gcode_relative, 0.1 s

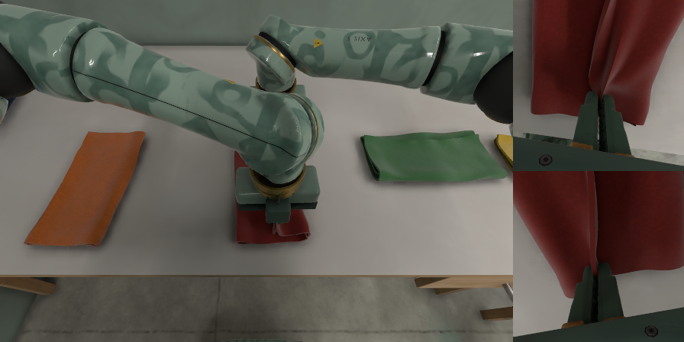R 585 -40 845, 19 -4 -98, 1 100 -4, 3. L 376 -33 845, 1 -5 -100, 0 -100 5, 4. Base. Head 0 54. Camera 201 0 1226, 58 0 -81, 0 -100 0

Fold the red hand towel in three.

T1 G91 G1 X0.3 Y-6.7 Z3.4 A-1.2 B0.0 C-0.2 S0.6
T2 G91 G1 X-0.2 Y-6.2 Z3.4 A-1.6 B0.0 C0.0 S2.0
